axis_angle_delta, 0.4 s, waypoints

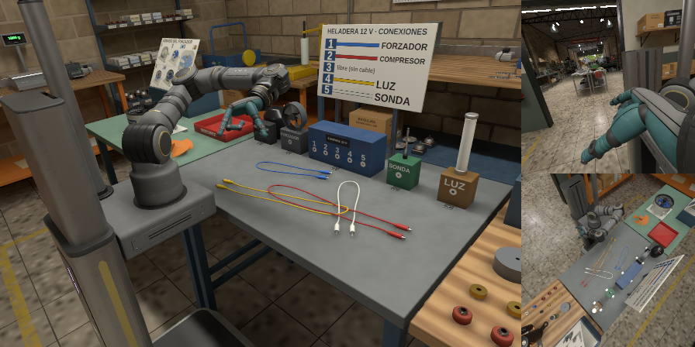R 170 -264 306, -54 -65 -54, -82 54 18, 61, tips 13 -11 103, 13 89 104, 5 36 64. Base. Camera -281 -838 573, 58 68 -46, 73 -68 -9

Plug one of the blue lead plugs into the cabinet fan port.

position: 4.9 1.5 -2.9; rotation: 0.34 -0.16 0.92 11.7; gripper: 3.7; thumb: 0.0 1.8 -1.0; index: 0.0 -1.8 -1.1; middle: 0.0 0.0 -0.2
base: 0.0 0.0 0.0
